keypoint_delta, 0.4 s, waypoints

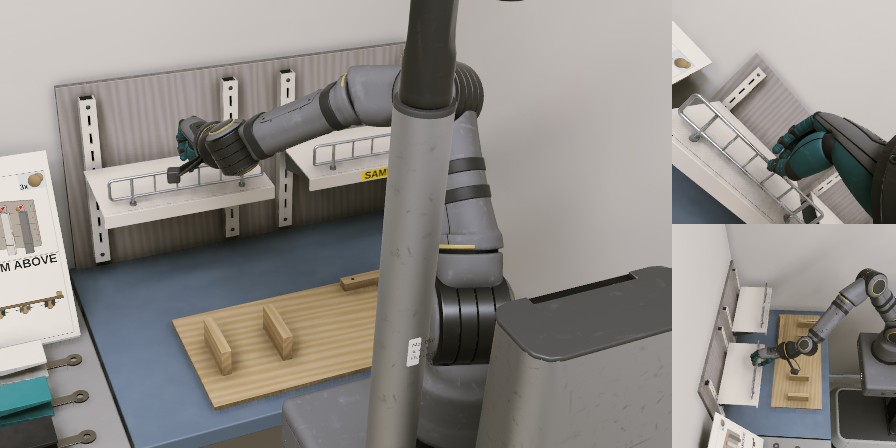R -198 719 1338, -20 87 46, -35 -50 79, 7, tips 13 27 105, 18 47 105, 4 47 105. Base. Camera 1775, 2 53 85, 100 -4 0

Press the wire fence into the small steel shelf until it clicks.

R531459430497500508487475530t500494500i500510501m500510500 B500500500
